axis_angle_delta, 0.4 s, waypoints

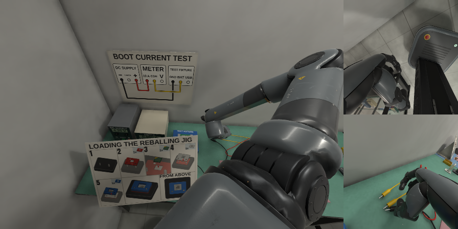R 260 -562 825, 23 -13 -96, -36 -93 4, 11, tips 17 27 107, 26 66 109, 6 44 75, -13 41 66. L 102 225 724, -66 -65 -39, 0 -52 85, 29, tips 17 -15 108, 27 -77 109, 6 -44 75, -13 -40 67. Base. Head -43 45. Camera 110 -56 1445, 52 -49 -70, -68 -73 0

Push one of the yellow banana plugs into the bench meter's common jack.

right position: 0.2 0.1 -0.2; rotation: 0.09 0.14 0.99 17.3; thumb: 0.0 0.0 0.0; index: 0.0 0.0 0.0; middle: 0.0 0.0 0.0; ring: 0.0 -0.1 0.0
left position: 0.0 0.0 0.0; gripper: 2.9; thumb: 0.0 0.0 0.0; index: 0.0 0.0 0.0; middle: 0.0 0.0 0.0; ring: 0.0 0.0 0.0
base: 0.0 0.0 0.0
head: 0.1 0.0
